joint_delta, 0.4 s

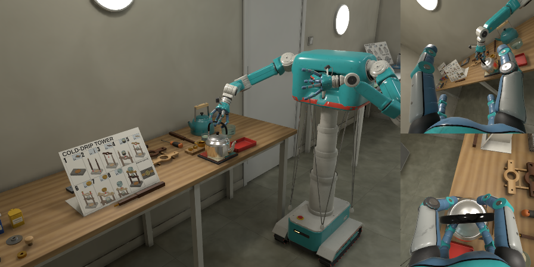R joints 43 52 -35 86 -132 59 -21, 637 -350 205, 66 9 -75, -41 -79 -46, 50, tips 0 -32 123, 32 0 123, 0 32 123, -31 0 124. L joints 40 46 -24 132 -115 43 -80, 424 61 446, 43 -89 -14, -90 -43 -1, 126, tips 0 73 123, 73 0 123, 0 -73 123, -73 0 123. Torso joints 505. Base. Camera 1990 932 864, -64 -68 -36, -71 70 -4

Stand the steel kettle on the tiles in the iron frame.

R493513506524503510509498t500501501i499500500m500499500r501500499 L500500500501499501501500 B500500500
